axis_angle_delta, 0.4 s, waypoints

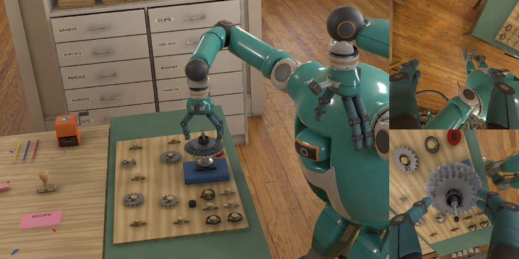R 340 -329 158, -1 2 -100, -76 65 2, 87, tips 0 -53 146, 12 51 147, -12 51 147. L 302 319 470, 0 0 -100, 0 -100 0, 126, tips 0 75 145, 12 -74 147, -12 -74 147. Base. Camera 1024 1226 1092, -34 -81 -47, -90 42 -7

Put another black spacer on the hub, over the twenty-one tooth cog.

right position: 1.2 3.1 5.1; rotation: 0.02 0.05 -1.00 8.1; gripper: 5.8; thumb: 0.0 1.3 0.0; index: 0.0 -1.7 0.0; middle: 0.0 -1.8 0.0
left position: 0.0 0.0 0.0
base: 0.0 0.0 0.0
